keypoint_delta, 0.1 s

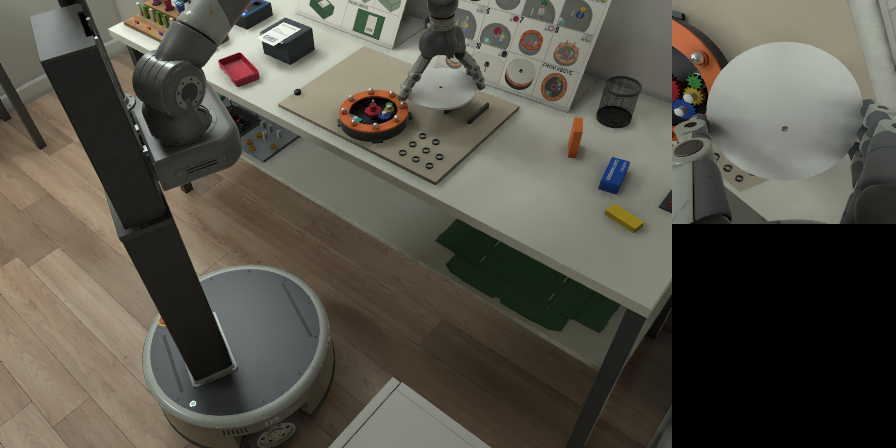R 192 913 1347, 1 100 1, 97 -1 24, 152, tips 0 -102 171, 30 98 174, 0 102 171, -30 100 172. Base. Camera 1847, -7 72 69, 100 9 0

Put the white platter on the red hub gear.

R452498498498499498498502498t500513506i500494503m500492504r500496502 B500500500
